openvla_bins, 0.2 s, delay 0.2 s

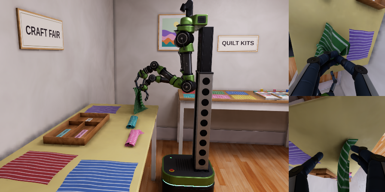R -29 26 2302, -16 93 -34, 98 10 -19, 70, tips 0 -44 145, 12 43 147, -12 43 147. L -56 -82 2092, -37 91 19, -92 -39 5, 0, tips 0 5 145, 12 -6 147, -12 -6 146. Base. Camera 1326, 1 -98 -18

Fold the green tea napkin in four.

127 127 129 126 128 130 141 128 128 128 128 128 128 128 128 128 127 125 127 128 128 129 1 128 128 128 128 128 128 128 128 128 128 128 128
